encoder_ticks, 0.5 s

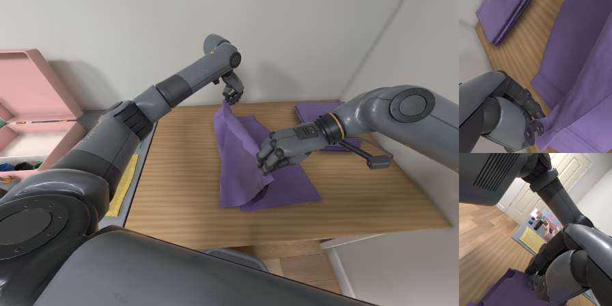R joints 50 76 -34 137 137 -58 -48, 340 -28 199, -12 34 -93, -34 87 36, 0, tips 16 44 121, 24 56 125, 6 57 126, -13 49 121. L joints 66 40 -45 74 69 -80 -37, 711 169 121, 15 37 -92, -35 89 31, 0, tips 16 -45 121, 25 -58 125, 6 -57 124, -13 -52 121. Torso joints 551. Base. Head 14 52. Camera 123 18 519, 60 15 -79, 24 -97 0
2612,2907,1665,3602,3604,1383,1496,0,16,44,121,24,56,125,6,57,126,-13,49,121,2794,2503,1540,2892,2830,1137,1632,0,16,-45,121,25,-58,125,6,-57,124,-13,-52,121,551,0,0,2048,2207,2640

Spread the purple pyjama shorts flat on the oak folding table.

2501,2947,1700,3551,3653,1338,1356,0,22,74,104,22,32,113,6,42,119,-13,48,121,2809,2456,1502,2856,2788,1159,1639,0,22,-74,104,23,-36,114,6,-47,119,-13,-52,121,551,0,0,2048,2208,2640
